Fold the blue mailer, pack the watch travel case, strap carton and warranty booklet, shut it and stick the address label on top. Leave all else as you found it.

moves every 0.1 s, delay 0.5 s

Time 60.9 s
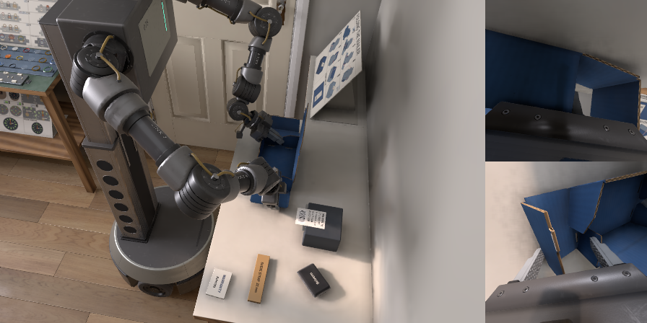C550 R531784453527588540510456589089e478690385 L538785514578560484520500598002e519694569

R502489521505497492500
R502493519505498492500 L500503500
R502496517504498493491
R502500511503499495500
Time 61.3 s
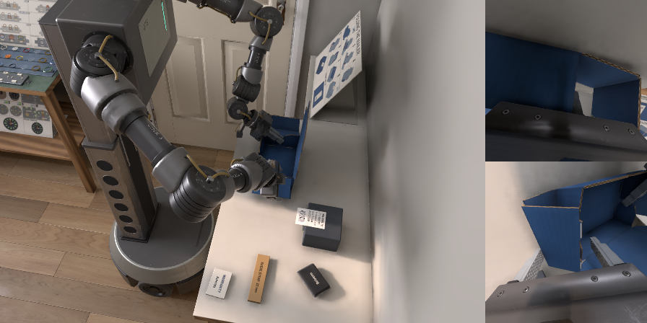C550 R531775458535583544504451587089e476687381 L538785514579559482521501598003e520692567

R502502505501499498487
R501504499
R502504495500500500490
R501505494
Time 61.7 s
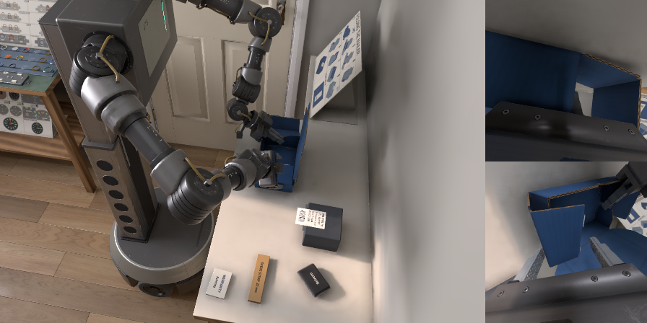C550 R532771466542576550496447585089e475690381 L538785514579559484520500598002e519694568

R501504495
R501503497
hold
hold
